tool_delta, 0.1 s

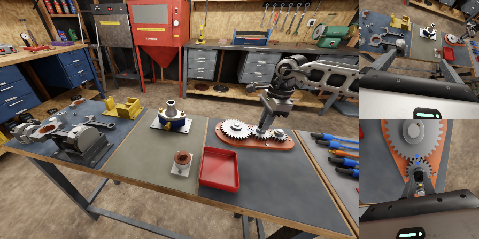R 316 328 403, 0 100 0, 13 0 99, 21. L -295 69 130, 32 61 73, 94 -10 -33, 110. Base. Head -9 37. Camera 396, 0 60 80, 100 0 0

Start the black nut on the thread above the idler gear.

R500500502500500556491 L500500500 B500500500 E501500
